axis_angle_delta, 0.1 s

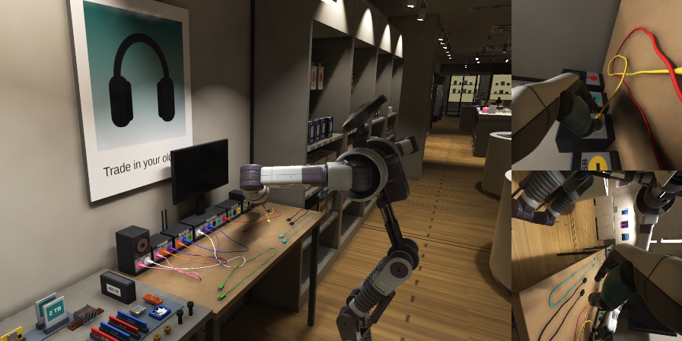R 417 -343 137, 61 44 -66, -50 86 12, 16, tips 21 33 153, 23 84 155, 9 54 92. L 814 -130 55, 75 -10 -66, -4 98 -20, 1, tips 18 -42 153, 24 -72 155, 9 -56 79. Base. Camera -318 1761 835, 49 -84 -24, -86 -50 1

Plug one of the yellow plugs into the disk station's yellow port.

right position: 0.0 0.1 0.1; rotation: -0.98 -0.19 -0.01 0.1; gripper: 1.6; thumb: 0.0 0.0 0.0; index: 0.0 0.0 0.0; middle: 0.0 0.0 0.0
left position: 0.2 0.2 0.1; rotation: -0.67 -0.74 0.13 0.3; gripper: 0.0; thumb: 0.4 -2.0 -0.6; index: 0.3 2.0 -0.7
base: 0.0 0.0 0.0
